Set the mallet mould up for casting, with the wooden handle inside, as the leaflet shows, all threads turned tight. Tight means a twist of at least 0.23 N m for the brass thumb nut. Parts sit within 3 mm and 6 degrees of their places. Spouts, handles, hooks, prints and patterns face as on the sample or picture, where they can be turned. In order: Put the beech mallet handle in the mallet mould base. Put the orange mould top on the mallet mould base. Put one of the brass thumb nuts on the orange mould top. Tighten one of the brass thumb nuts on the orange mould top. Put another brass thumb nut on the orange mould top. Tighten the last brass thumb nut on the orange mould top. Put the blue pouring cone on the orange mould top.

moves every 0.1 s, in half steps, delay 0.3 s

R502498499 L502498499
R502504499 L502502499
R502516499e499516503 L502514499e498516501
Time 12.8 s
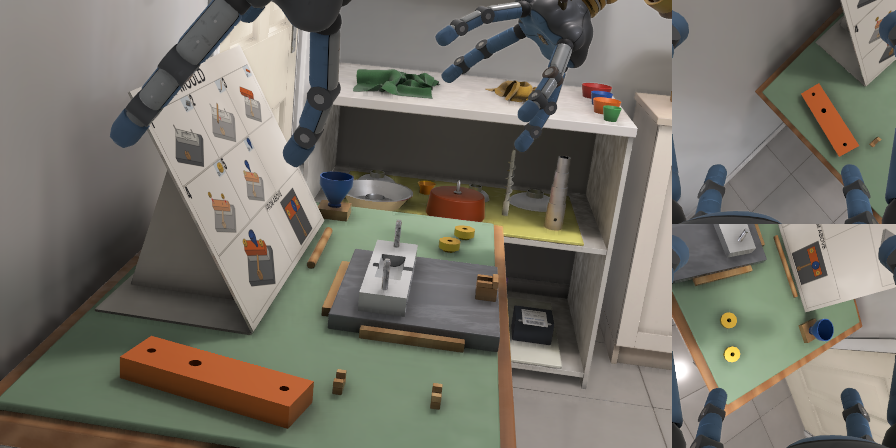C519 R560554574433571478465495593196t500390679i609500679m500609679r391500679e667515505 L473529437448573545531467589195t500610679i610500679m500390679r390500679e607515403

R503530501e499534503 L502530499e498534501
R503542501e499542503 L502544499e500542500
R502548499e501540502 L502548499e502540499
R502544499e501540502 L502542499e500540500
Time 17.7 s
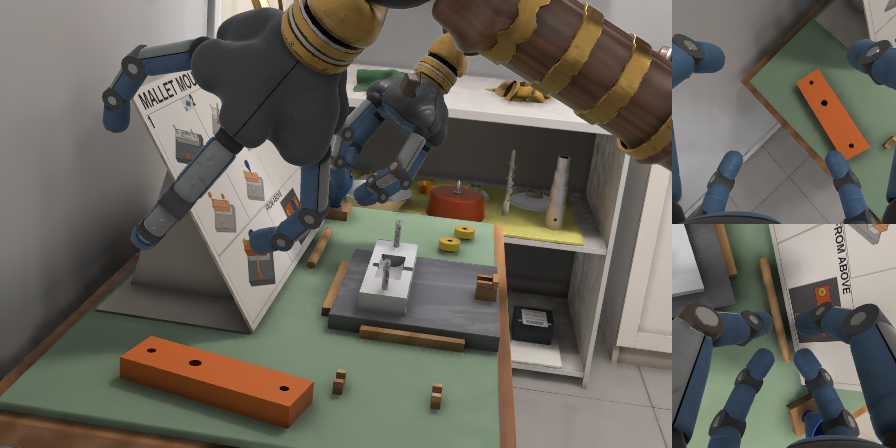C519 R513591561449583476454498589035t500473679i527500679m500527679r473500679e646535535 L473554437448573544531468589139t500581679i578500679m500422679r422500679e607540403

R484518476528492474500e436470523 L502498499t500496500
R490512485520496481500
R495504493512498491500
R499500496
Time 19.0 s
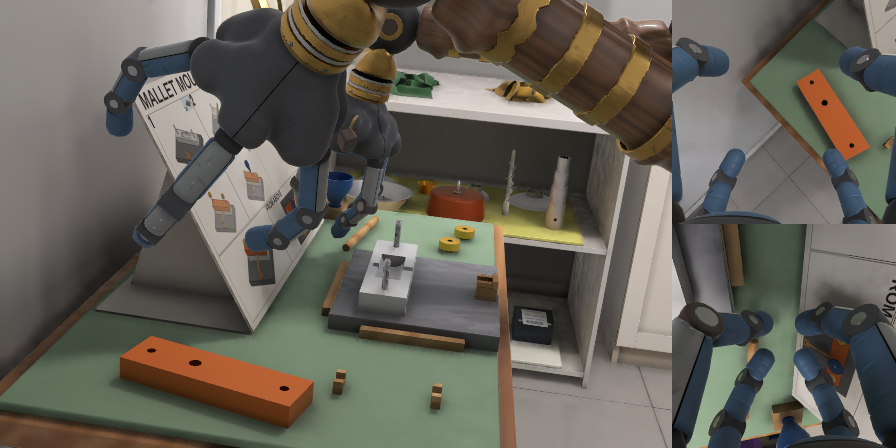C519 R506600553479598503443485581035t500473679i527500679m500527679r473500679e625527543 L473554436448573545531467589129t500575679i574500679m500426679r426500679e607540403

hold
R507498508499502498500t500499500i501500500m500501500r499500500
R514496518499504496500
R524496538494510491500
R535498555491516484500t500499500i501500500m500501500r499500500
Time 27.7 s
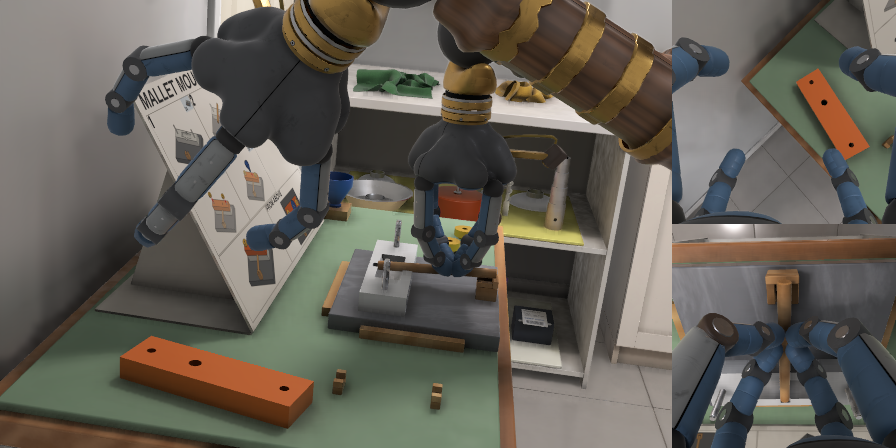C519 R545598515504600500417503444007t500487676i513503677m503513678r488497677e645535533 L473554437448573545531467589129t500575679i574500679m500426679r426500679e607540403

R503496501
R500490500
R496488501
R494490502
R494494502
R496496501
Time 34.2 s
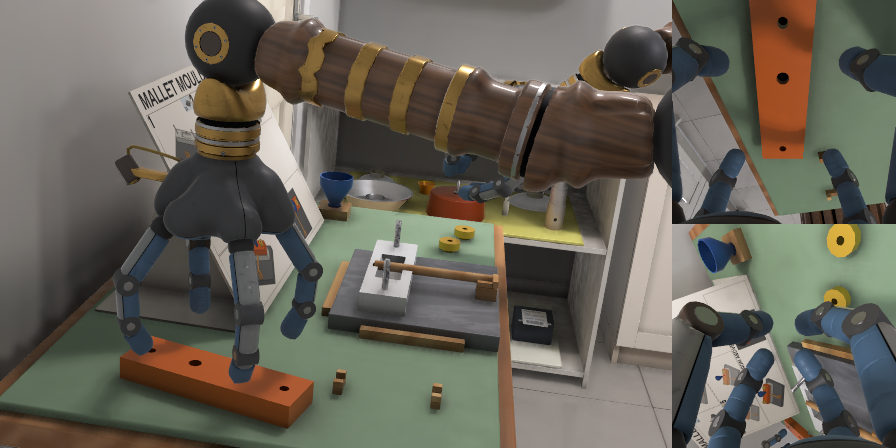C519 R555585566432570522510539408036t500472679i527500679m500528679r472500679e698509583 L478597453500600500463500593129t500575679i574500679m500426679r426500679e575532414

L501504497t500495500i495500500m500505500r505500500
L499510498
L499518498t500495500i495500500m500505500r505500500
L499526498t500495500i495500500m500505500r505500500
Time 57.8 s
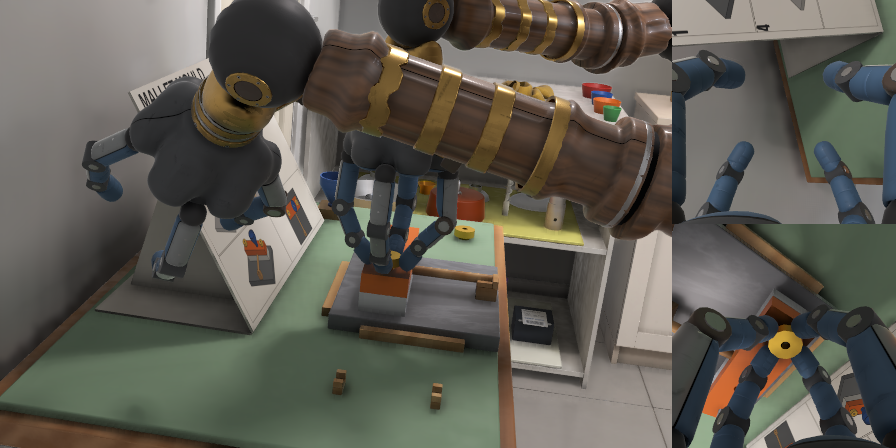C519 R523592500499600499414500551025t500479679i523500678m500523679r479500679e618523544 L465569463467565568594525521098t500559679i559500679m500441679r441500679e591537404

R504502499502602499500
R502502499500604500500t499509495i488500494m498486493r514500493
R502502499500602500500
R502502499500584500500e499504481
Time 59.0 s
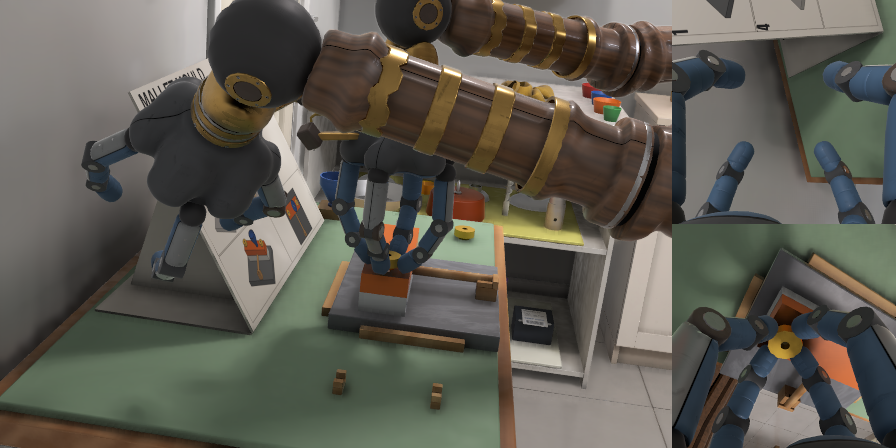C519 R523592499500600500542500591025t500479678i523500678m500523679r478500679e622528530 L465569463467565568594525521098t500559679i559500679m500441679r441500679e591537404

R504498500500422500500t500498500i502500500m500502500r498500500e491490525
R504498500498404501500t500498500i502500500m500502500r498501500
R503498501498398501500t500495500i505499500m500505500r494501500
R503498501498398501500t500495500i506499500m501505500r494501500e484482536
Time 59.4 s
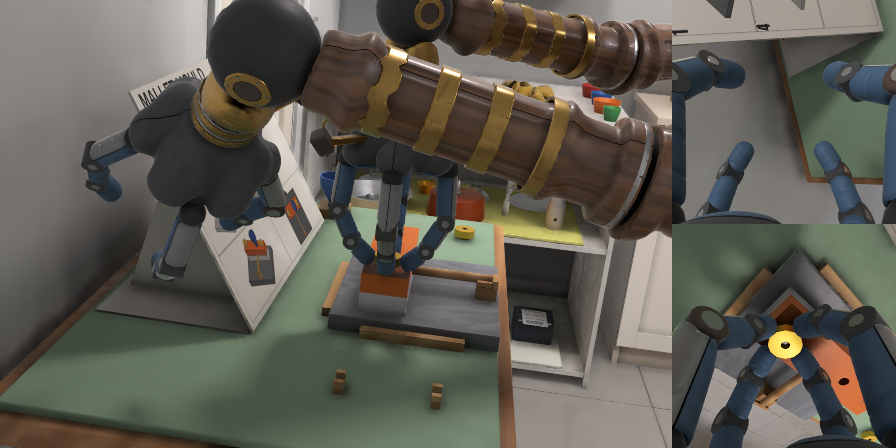C519 R523591499500600500501500600029t500477679i525501678m499525679r477499679e621528533 L465569463467565568594525521098t500559679i559500679m500441679r441500679e591537404

R503498501500398500500t500496500i504499500m501503500
R501498504500398500500i501500500
R503498501498396501500e480476541
R503498503498394501500
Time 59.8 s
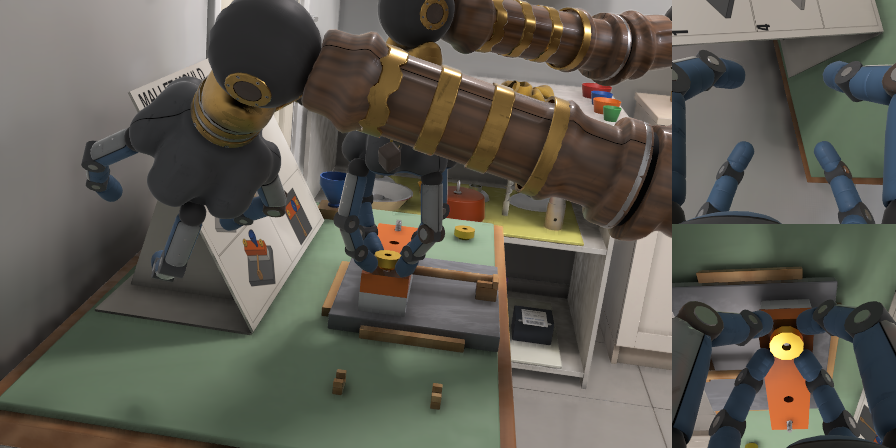C519 R523591499500600500430500571039t500471679i531500678m500530679r471500679e619525541 L465569463467565568594525521098t500559679i559500679m500441679r441500679e591537404

R503498503500394500500e473468545
R503498501500394500500
R501498502498394501500
R501498502498394501500e468458539
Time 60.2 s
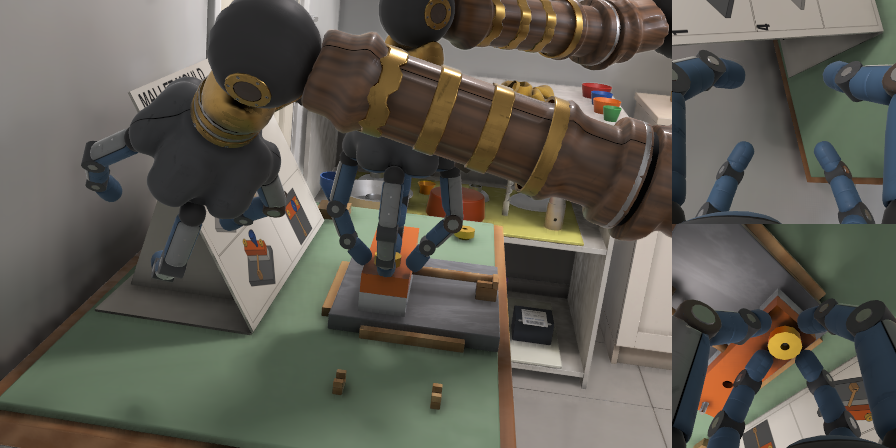C519 R523592499499600500400499498040t500471679i530500678m500530679r470500679e615519550 L465569463467565568594525521098t500559679i559500679m500441679r441500679e591537404

R503498501500392500500
R503496501500392500500
R503498501499396498500
R501498502500398500500e464454528
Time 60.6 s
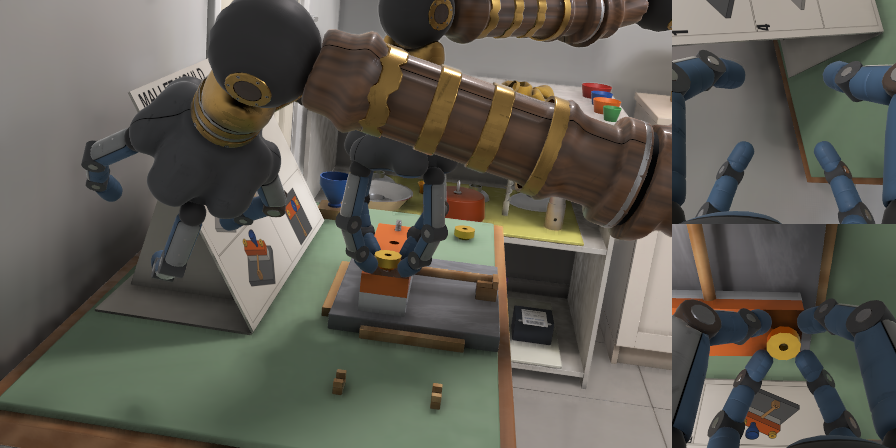C519 R523592500499600499434499424040t500471679i530500678m500530679r470500679e609511559 L465569463467565568594525521098t500559679i559500679m500441679r441500679e591537404

R501498502498398501500
R502496499498398501500
R502498499500398500500
R502498499500398500500e465454514
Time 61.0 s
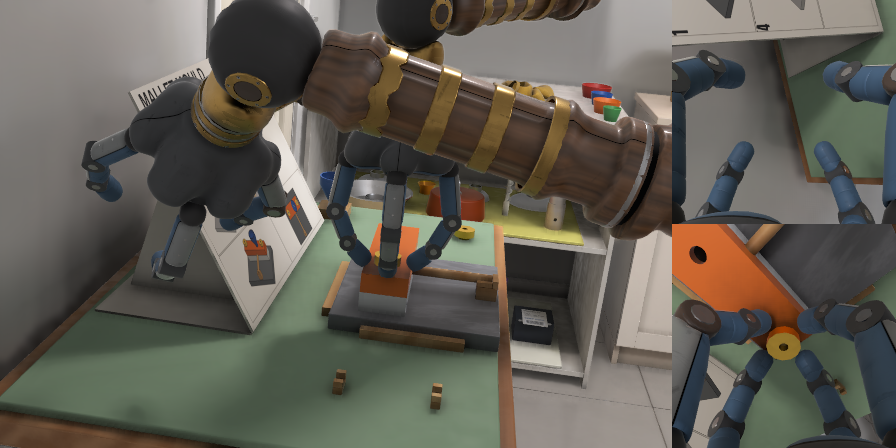C519 R523592500500600499509499400040t500471679i530500678m500530679r470500679e602501565 L465569463467565568594525521098t500559679i559500679m500441679r441500679e591537404

R502498499500398500500
R503496501498398501500
R503496501498398501500
R502498499500400500500
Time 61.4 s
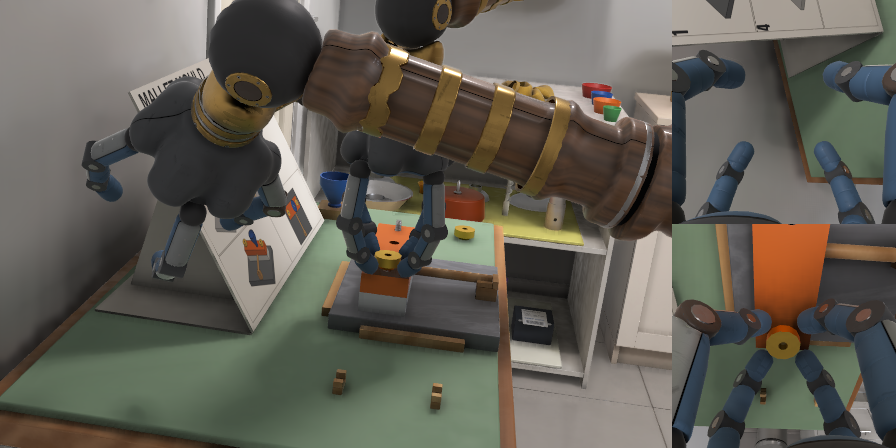C519 R523592500500600500571500429040t500471679i530500678m500530679r470500679e597494568 L465569463467565568594525521098t500559679i559500679m500441679r441500679e591537404

R502498499500402500500e470460499
R503498501500404500500
R503498501500406500500
R504498499498420501500
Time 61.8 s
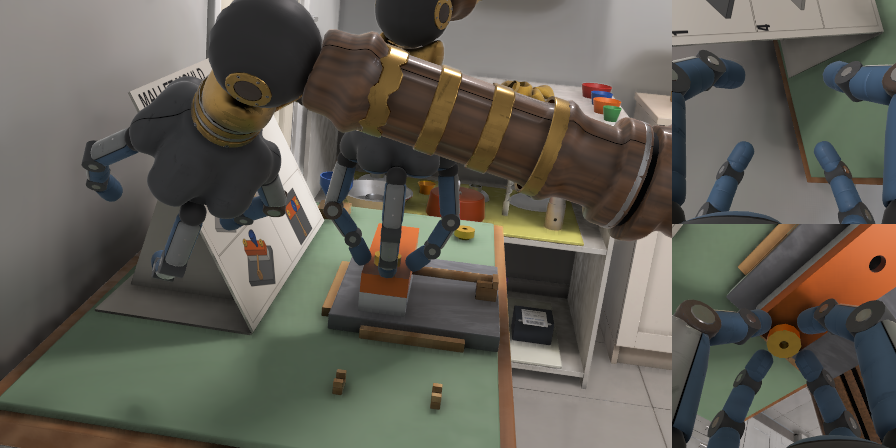C519 R523592499500600500600500509040t500471679i530500678m500530679r470500679e590483570 L465569463467565568594525521098t500559679i559500679m500441679r441500679e591537404

R503496501498440501500
R503498501500466500500e490486496
hold
hold
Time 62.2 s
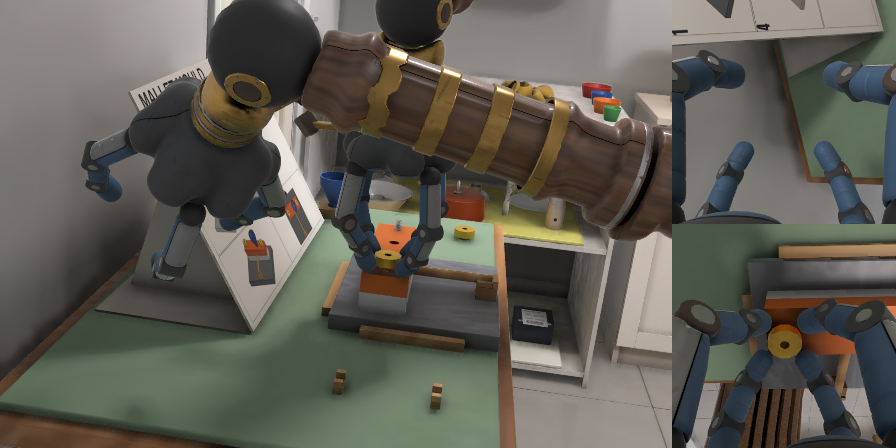C519 R523591499500600500579500561040t500471679i530500678m500530679r470500679e587478570 L465569463467565568594525521098t500559679i559500679m500441679r441500679e591537404

hold
R504498500500506500500t500502500i499500501m500497500r504500500
R504498500500514500500t500505500i496500501m500494500r506500500
R503498501500534500500t500505500r506500499
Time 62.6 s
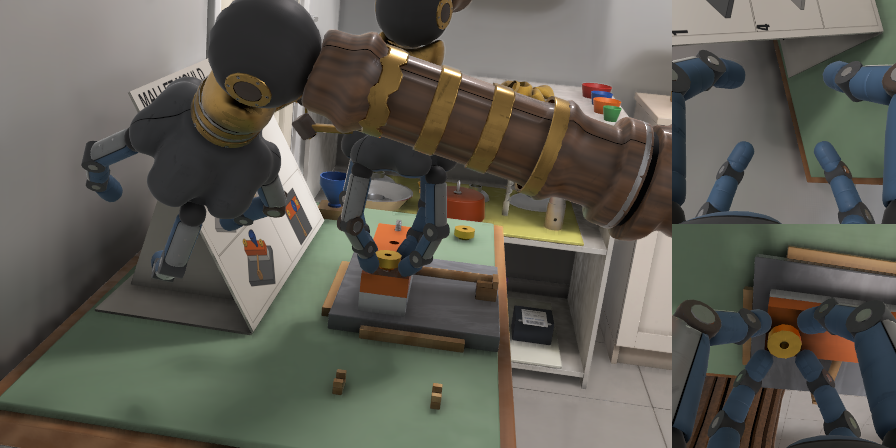C519 R523591499500600500573500568040t500471679i530500678m500530679r470500679e585476570 L465569463467565568594525521098t500559679i559500679m500441679r441500679e591537404

R501498502500558500500t500505500i494500499m500494499r507500499
R503500501500578500500t500505500i494500499m500494499r506500499e514526498
R503500501500592500500t500501500i494500500m500499500r501500500
R503500501500598500500t500502499i498500499m499498499r503499499
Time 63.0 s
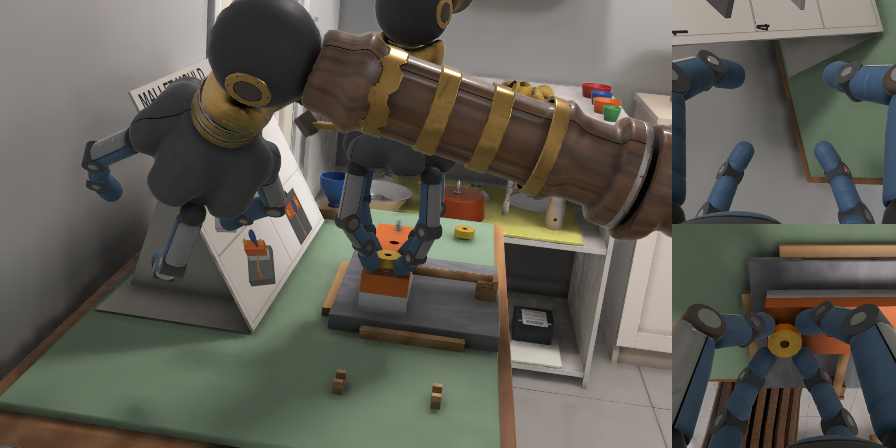C519 R523591499500600500589500546029t500476679i526500679m500524679r476500679e587479570 L465569463467565568594525521098t500559679i559500679m500441679r441500679e591537404

R503500501500600500500t500505497i494500496m500492496r508499496
R503500501500600500500t500509495i489500493m500487493r514499493e522536491
R503500503500598500500t500510495i487500493m500486493r515500492
R505500502502600499500i488500494
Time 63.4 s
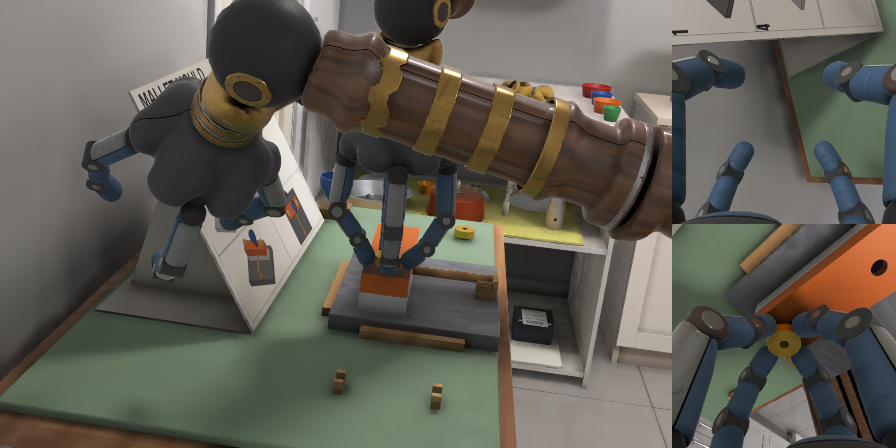C519 R523591499501600499597499475027t500477679i524500679m500523679r477500679e592487570 L465569463467565568594525521098t500559679i559500679m500441679r441500679e591537404

R504498500502604499500
R505498502500604500500i489499495r514500493e526540483
R505498502500604500500
R504498500502604499500
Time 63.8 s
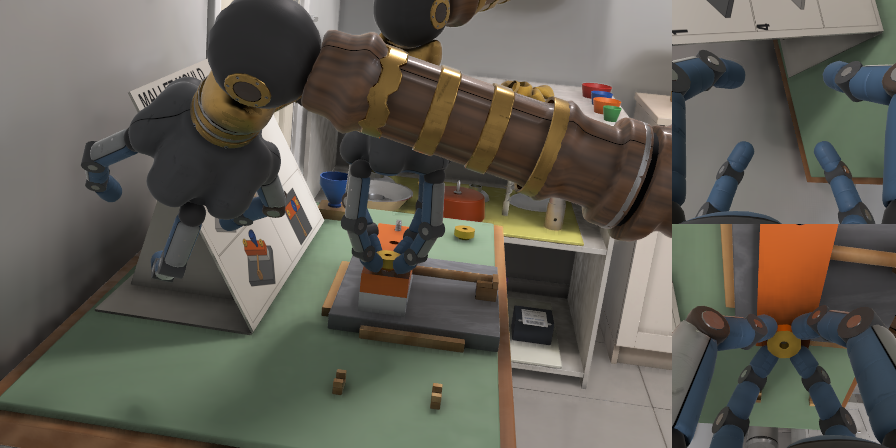C519 R523592499501600499559499419025t500478679i523500678m500522678r478500679e597494568 L465569463467565568594525521098t500559679i559500679m500441679r441500679e591537404

R506498500501604497500
R506500500500604500500e526538472
R506500500500604500500
R506498500500604500500
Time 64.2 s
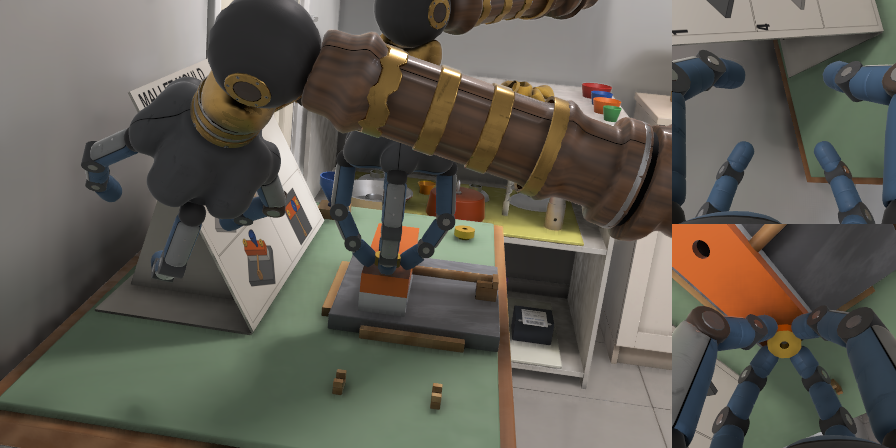C519 R523592500501600499473499404025t500478679i523500678m500523679r478500679e605506562 L465569463467565568594525521098t500559679i559500679m500441679r441500679e591537404

R506498500500604500500
R506500500502604499500e519532462
R506500498501604497500
R506498498499604498500
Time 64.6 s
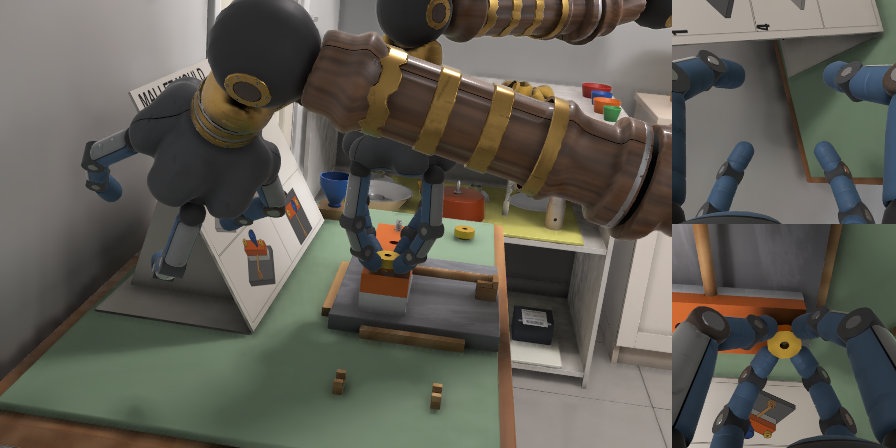C519 R523592500499600499412499453025t500478678i523501678m500523679r478501679e612515555 L465569463467565568594525521098t500559679i559500679m500441679r441500679e591537404

R506498498500604500500e519528460
R506500498500604500500
R504498499500604500500
R504498499502604499500e509514464
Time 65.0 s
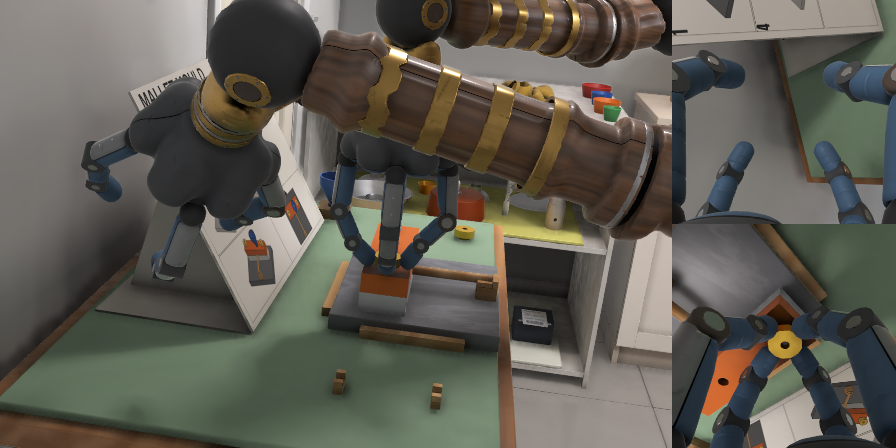C519 R523592500500600499405500532025t500478678i523501678m500523679r478501679e617522546 L465569463467565568594525521098t500559679i559500679m500441679r441500679e591537404

R504500499502602499500
R503500497500602500500
R503498497500600500500e506510472
R504498499500598500500
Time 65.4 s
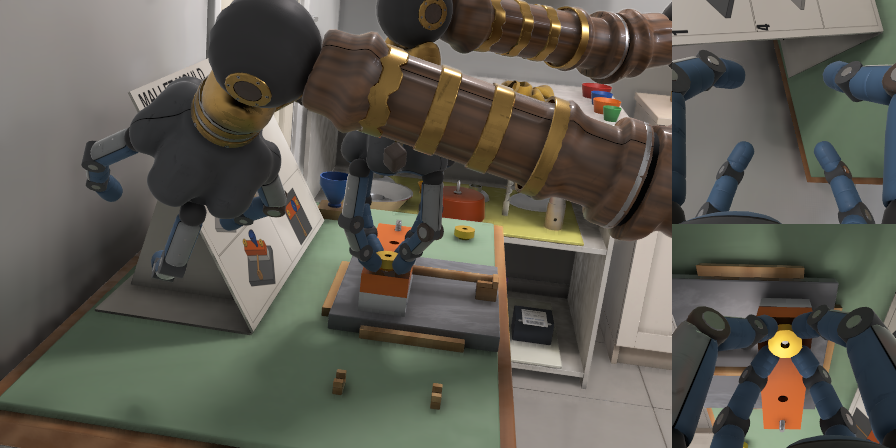C519 R523592500500600500457500590025t500478679i523500678m501523679r479501679e620526538 L465569463467565568594525521098t500559679i559500679m500441679r441500679e591537404

R502500499500598500500
R502500499502600499500
R502498499502600499500e499502481
R502498499500590500500
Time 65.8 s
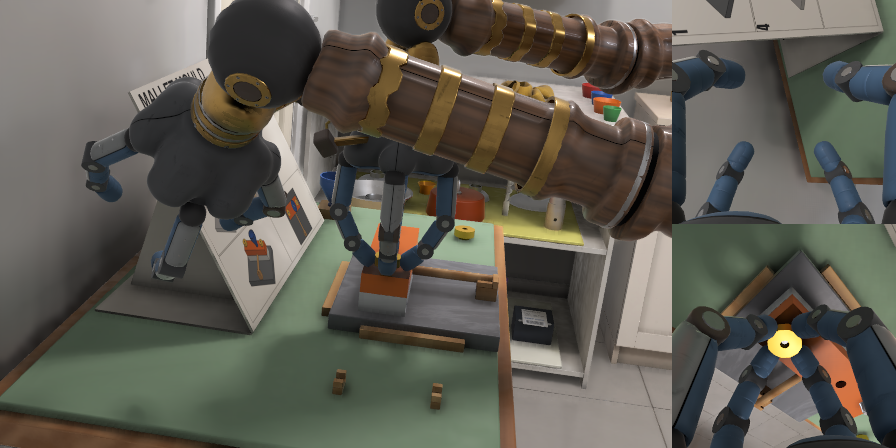C519 R523592500500600499523501597025t500478679i523500678m501522678r479500679e622528533 L465569463467565568594525521098t500559679i559500679m500441679r441500679e591537404

R502500499500572500500
R503498501501548502500
R503498501501520502500
R503500501500504500500
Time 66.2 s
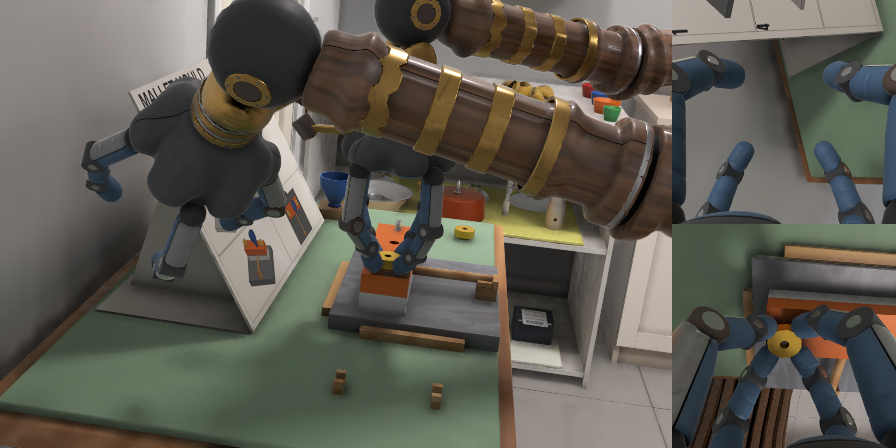C519 R523592499501600499581500558025t500478679i523500678m501522678r479500679e623529528 L465569463467565568594525521098t500559679i559500679m500441679r441500679e591537404

hold
hold
R503498501500494500500t500505498i493500497m499493497r507501497
R502498499500484500500t500501500i499500500m500499500r501500500
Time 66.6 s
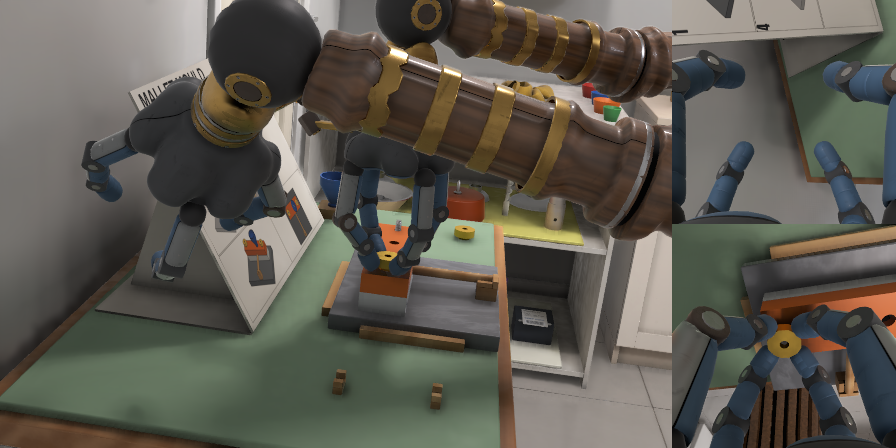C519 R523592499500600499589500545025t500478679i523500678m500522678r479500679e624530526 L465569463467565568594525521098t500559679i559500679m500441679r441500679e591537404

R502498499500464500500t500499500i501500500m500501500r499500500
R502498499500444500500t500498500i502499500m501501500r499500500e492494518
R503500501501422502500t500498499i502499499m501502499r498500499
R503500501501406502500t500497499i502499499m501502499r497500499
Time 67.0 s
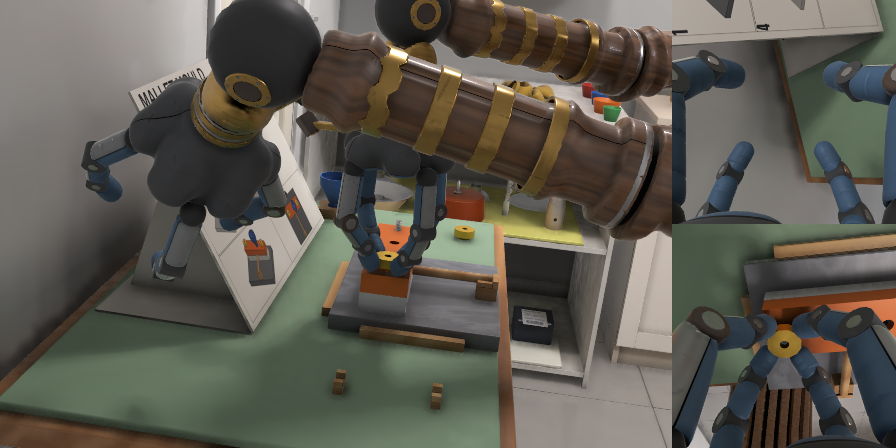C519 R523592499500600500585500553027t500477679i524500679m500523679r477500679e623530526 L465569463467565568594525521098t500559679i559500679m500441679r441500679e591537404

R503498501498402501500t500495500i505500500m500505500r494500500e490490528
R503498501498402501500m500505500
R503498501500400500500
R504498500500400500500i501500500e485484532
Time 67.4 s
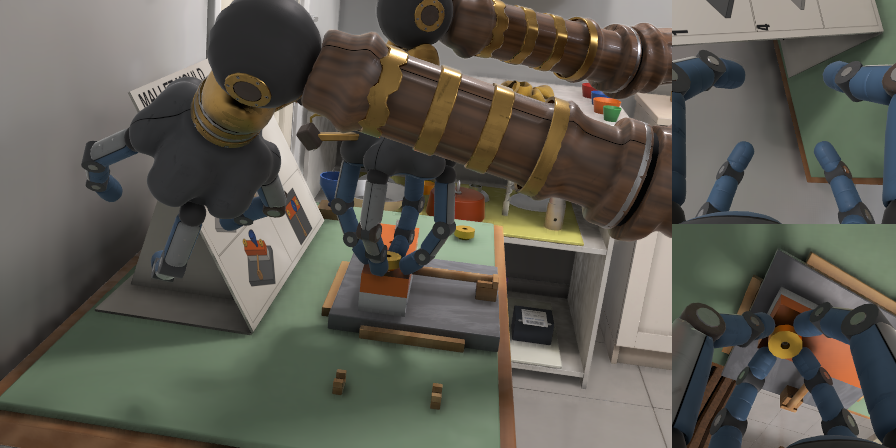C519 R523592499500600500537500593033t500474678i527500678m500526679r475500678e623529530 L465569463467565568594525521098t500559679i559500679m500441679r441500679e591537404

R503498503498400501500
R503498503498398501500
R503498501500396500500e479480539
R503498501500396500500
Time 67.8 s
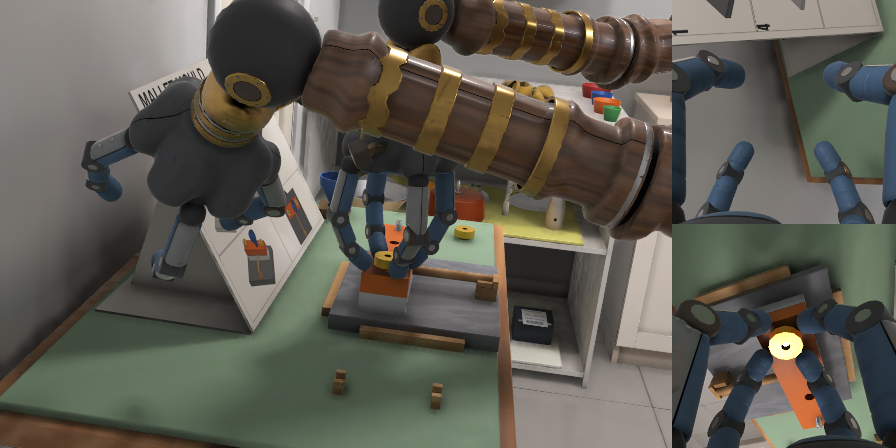C519 R523592499499600500462500592040t500470679i530500678m500530679r471500679e621527536 L465569463467565568594525521098t500559679i559500679m500441679r441500679e591537404

R501498504500396500500
R501498502500396500500e474468543
R503498501500396500500
R503498503497396499500
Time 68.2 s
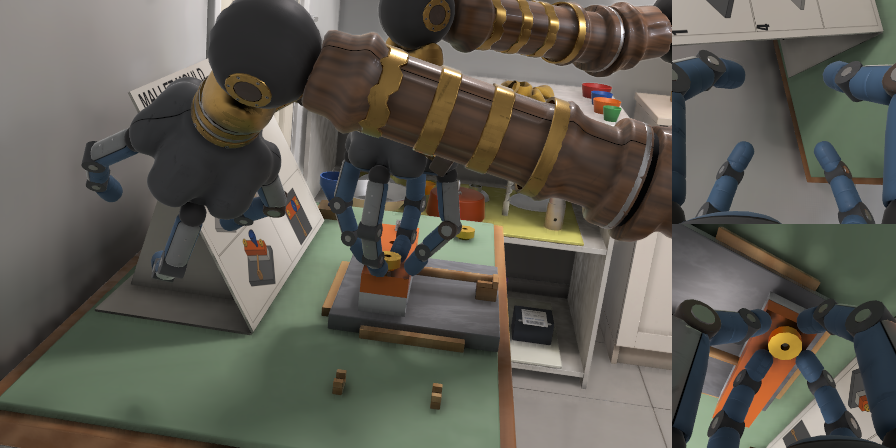C519 R523592499499600500404499527040t500470679i530500678m500530679r471500679e617522546 L465569463467565568594525521098t500559679i559500679m500441679r441500679e591537404

R503498503497396499500e471462540
R501498502500396500500
R503498501500396500500
R503498501498396501500e466456533
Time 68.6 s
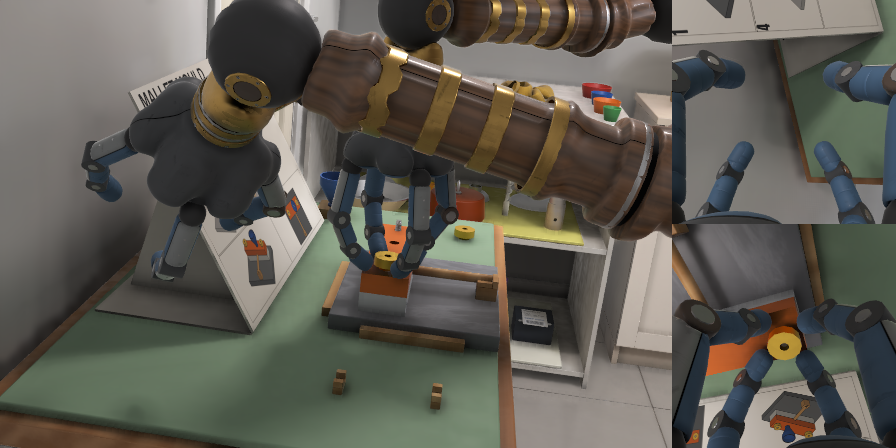C519 R523592500500600499414499449040t500470679i530500678m500530679r471500679e612514555 L465569463467565568594525521098t500559679i559500679m500441679r441500679e591537404

R500496500498396501500
R501496502500396500500
R502498499500396500500
R502498499498396501500m500499500e464454519
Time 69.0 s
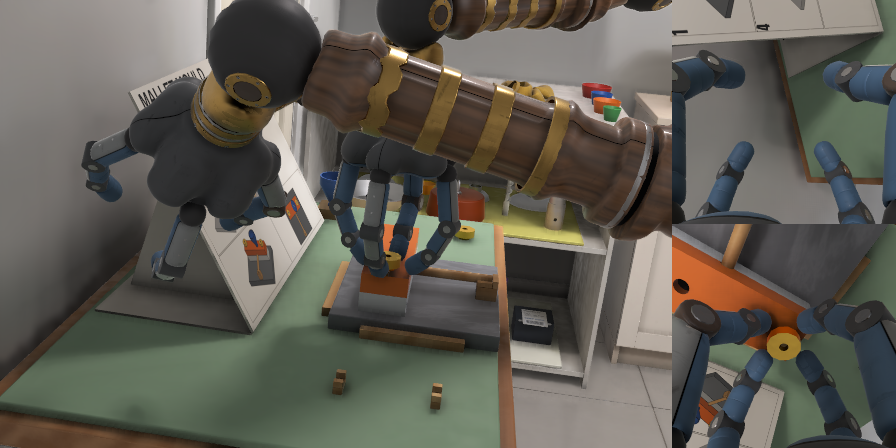C519 R523592500500600499468499405040t500470679i530500678m500530679r471500679e607507561 L465569463467565568594525521098t500559679i559500679m500441679r441500679e591537404

R502496499498398501500
R503496501500400500500
R503498501500402500500
R503498501498402501500
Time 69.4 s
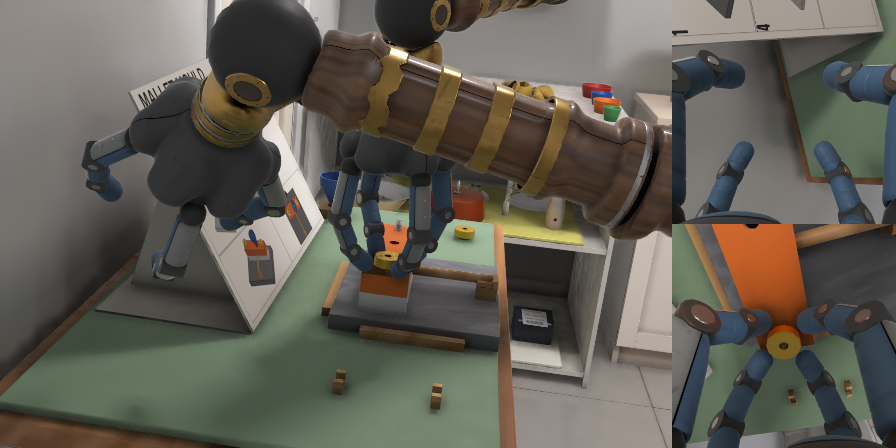C519 R523592500500600499555499416040t500470679i530500678m500530679r471500679e598495567 L465569463467565568594525521098t500559679i559500679m500441679r441500679e591537404

R502498499500400500500e470458506
R502498499500400500500
R502498499498402501500
R504498499498402501500e477464501
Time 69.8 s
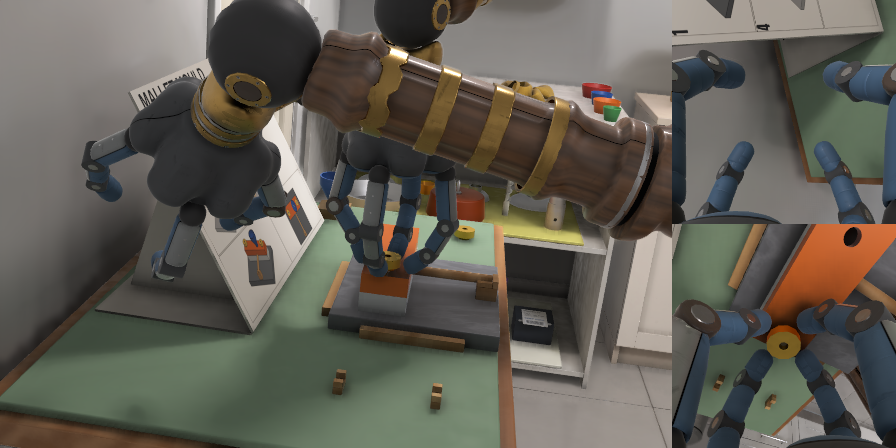C519 R523592500501600500598499478040t500470679i530500678m500529679r471500679e592486569 L465569463467565568594525521098t500559679i559500679m500441679r441500679e591537404

R503496501500408500500
R503496501500426500500
R503498501498450501500
R503498501500476500500
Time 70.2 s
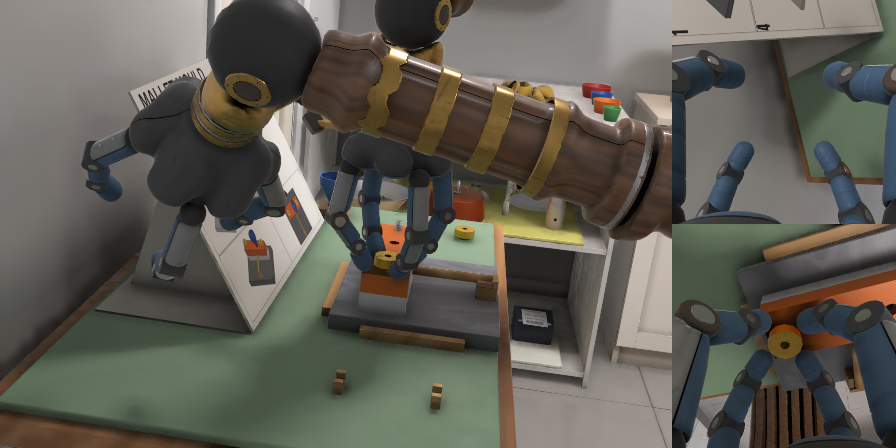C519 R523592499500600500586500550040t500470679i530500678m500529679r471500679e586478570 L465569463467565568594525521098t500559679i559500679m500441679r441500679e591537404

R503498501500494500500
hold
hold
R504498499500506500500t500505500i496500501m500496501r505500500
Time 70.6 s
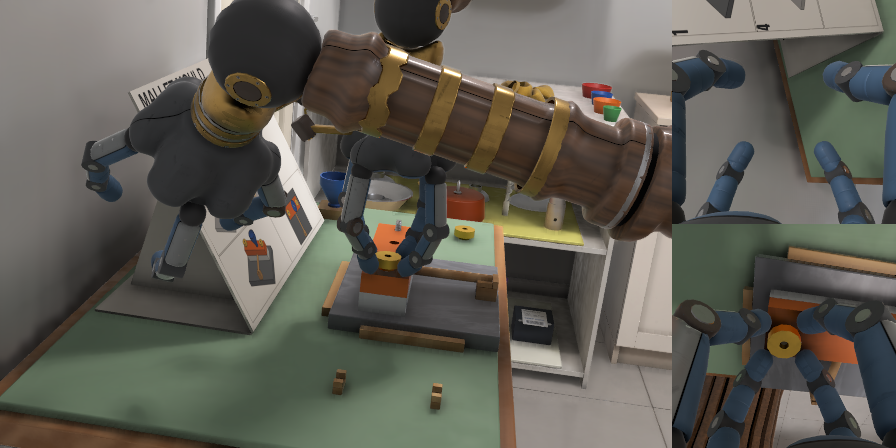C519 R523592499500600500572500569040t500470679i530500678m500529679r471500679e585476570 L465569463467565568594525521098t500559679i559500679m500441679r441500679e591537404

R502498499500516500500
R503500501500536500500t500505500i495500500m500495500r506500500
R503500503500556500500t500505500i494500500m500494500r506500500e510516498
R503498503500576500500t500505500i494500500m500494500r506500500
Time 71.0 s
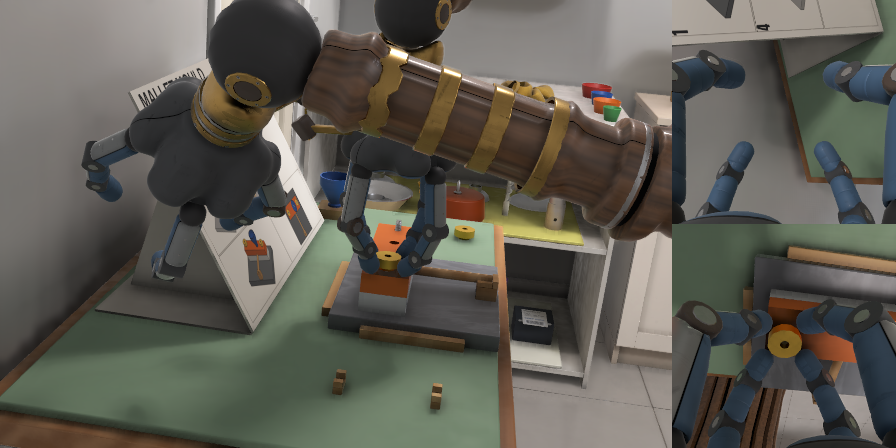C519 R523592499500600500576500565034t500474679i528500679m500527680r474500679e586477570 L465569463467565568594525521098t500559679i559500679m500441679r441500679e591537404

R503498501500592500500t500500499i497500499m500499499r501500499
R503500501500600500500t500504497i494500496m500494496r507500496
R503500501500600500500t500508496i490500494m500489494r512500494e521536494
R503498501502600499500t500510495i487501493m500485493r515500492
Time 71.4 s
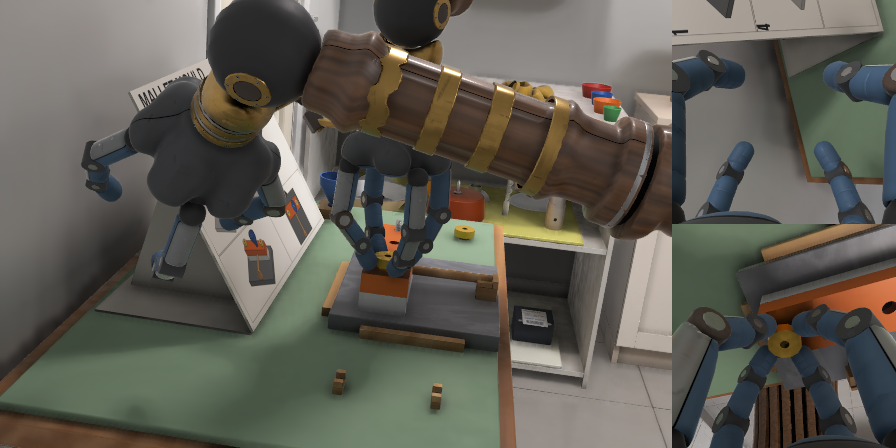C519 R523592499501600499597499524028t500477680i524500680m500524680r477500680e588480570 L465569463467565568594525521098t500559679i559500679m500441679r441500679e591537404

R503498501502600499500m500486493
R503498501500598500500
R505498502500598500500i487500494e523536488
R505498502502600499500
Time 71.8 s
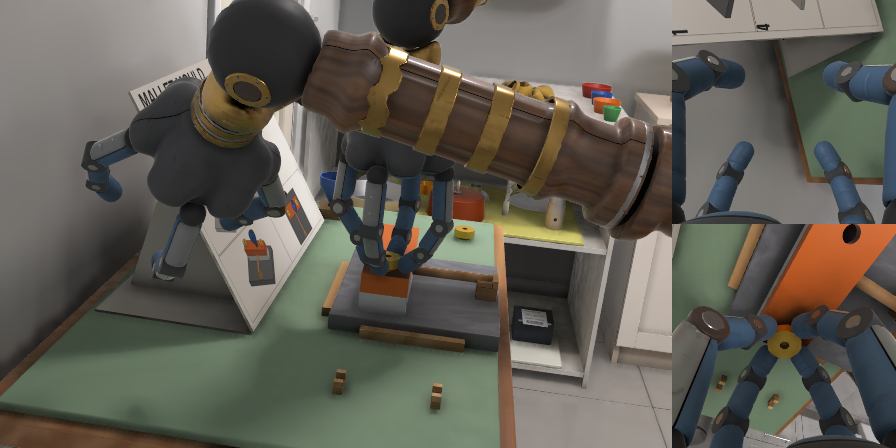C519 R522592499501600499581499441025t500478678i523500679m500523679r478500679e595491568 L465569463467565568594525521098t500559679i559500679m500441679r441500679e591537404

R504498500502602499500
R504498500500604500500
R504498500500604500500e527540476
R504498500502604499500
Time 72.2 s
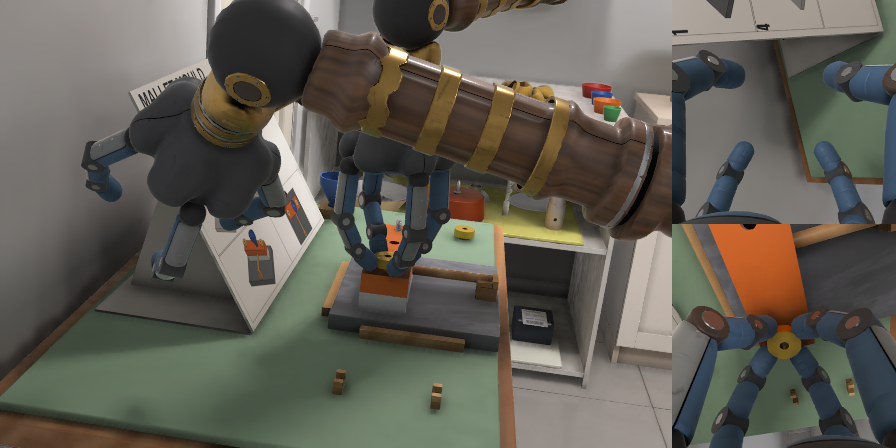C519 R522592500501600499526499403025t500478678i523500679m500523679r478500679e600498566 L465569463467565568594525521098t500559679i559500679m500441679r441500679e591537404

R504498500502604499500
R504498500500604500500i488499493e526538468
R504498500500604500500
R504498499500604500500
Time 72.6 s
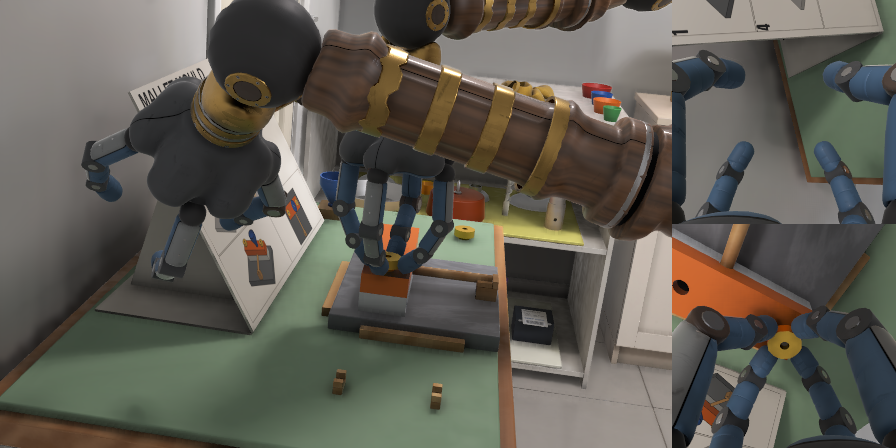C519 R523592500500600499440499420025t500478678i523500679m500523679r478500679e608510559 L465569463467565568594525521098t500559679i559500679m500441679r441500679e591537404

R506498498502604499500e520532459
R506498498502604499500
R504498499500604500500e517524461
R504498499500604500500
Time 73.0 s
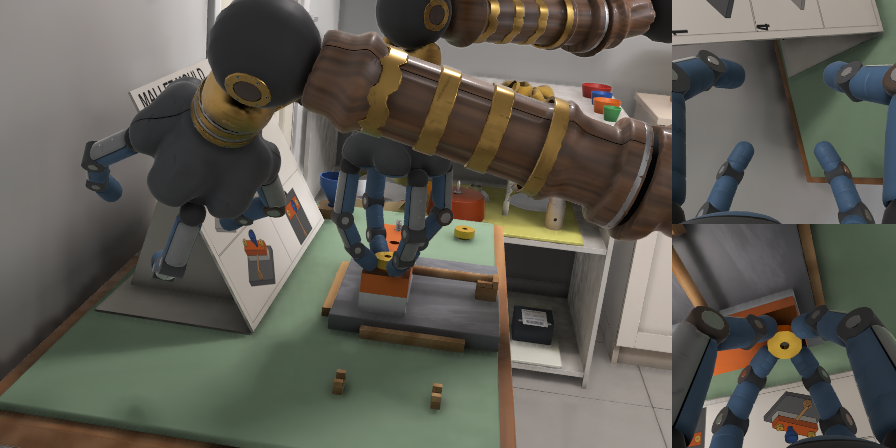C519 R523592500500600499401500489025t500478678i523500678m500523679r478500679e614518551 L465569463467565568594525521098t500559679i559500679m500441679r441500679e591537404

R504498499500604500500
R503498497500604500500e509518464
R503498497500604500500
R504496499500602500500
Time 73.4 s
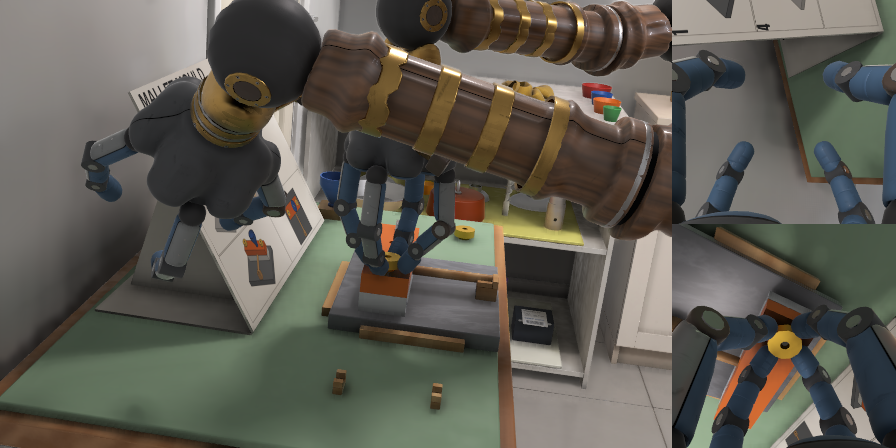C519 R523592500500600499423500564025t500478678i523500678m501523679r478500679e619524542 L465569463467565568594525521098t500559679i559500679m500441679r441500679e591537404

R502496499502600499500e503508471
R501498497502600499500
R502498499501600502500
R502496499501598502500e503506480
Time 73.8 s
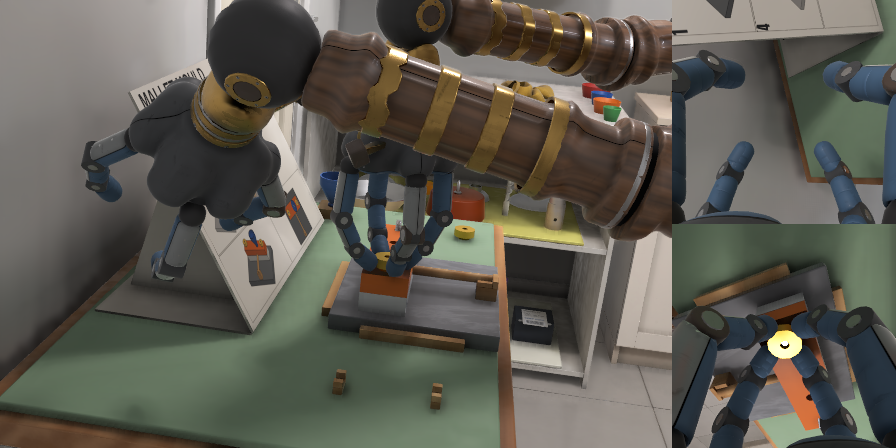C519 R523592500500600500492501600025t500478678i523499678m501523679r478500678e621527534 L465569463467565568594525521098t500559679i559500679m500441679r441500679e591537404

R502496499500598500500
R502498499500592500500
R502498499500574500500
R503496501500550500500
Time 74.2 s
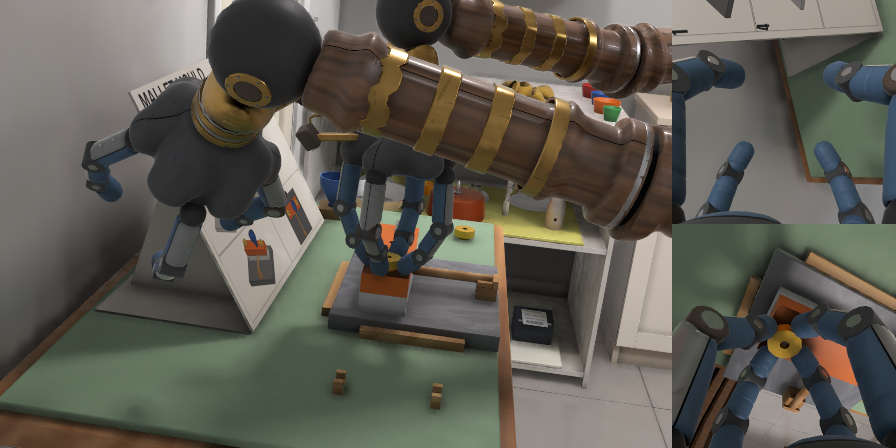C519 R523592499500600500564500577025t500478678i523499678m501522678r478500678e623529529 L465569463467565568594525521098t500559679i559500679m500441679r441500679e591537404

R503496501500524500500
hold
Rt500506497i491499496m499491496r509501496
hold
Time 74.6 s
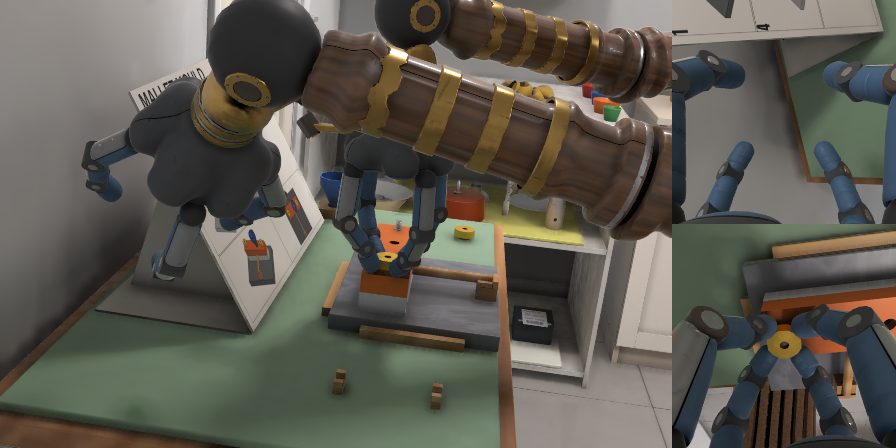C519 R523592499501600499589500546025t500478678i523499678m501522678r478500678e623530526 L465569463467565568594525521098t500559679i559500679m500441679r441500679e591537404

hold
hold
R502496499
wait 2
R500496500501494502500t500504498i495499497m500494497r506500497
R500496500501486502500t500501500i499500500m500499500r501500500
R500496500500466500500t500499500i501500500m500501500r499500500e491492514
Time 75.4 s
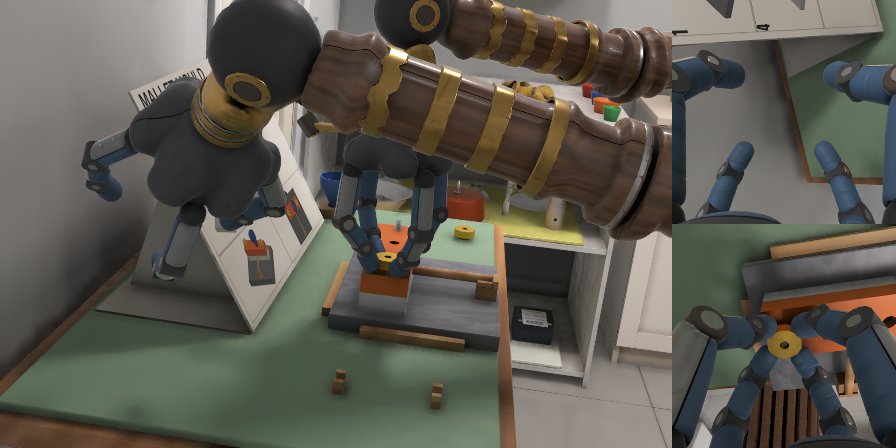C519 R523592499501600499589500546026t500477678i524499678m500523679r478500679e623530526 L465569463467565568594525521098t500559679i559500679m500441679r441500679e591537404

R503496501500442500500t500498500i502499500m500501500r499500500
R503498501500422500500t500497500i502499500m501501499r498500500 L503498501
R503500501498408501500t500497500i503500500m501502499r497500499
R503500501498402501500t500496500i505500500m501505499r494500500e490490530
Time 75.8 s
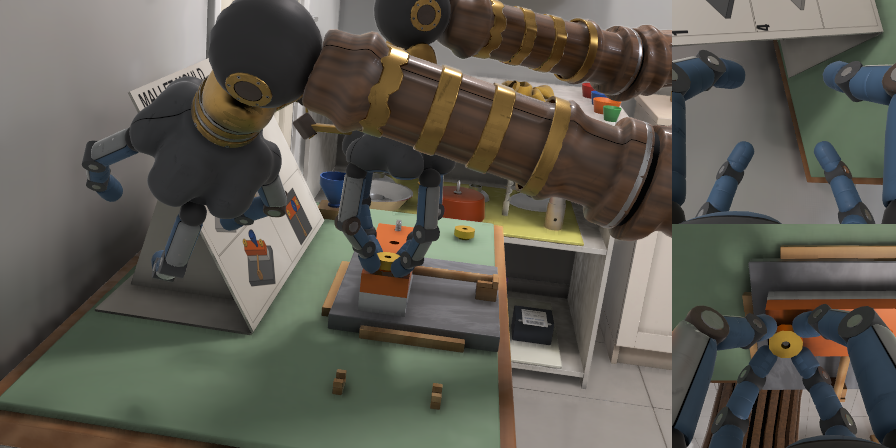C519 R522592499500600500574500568029t500476678i525500679m499525680r476499679e623529528 L465569463467565568594525521098t500559679i559500679m500441679r441500679e591537404

R503498501501400502500t500496500i503500500m501505500
R503498503500400500500
R504498500498398501500m500501500e487486533
R503498501498396501500
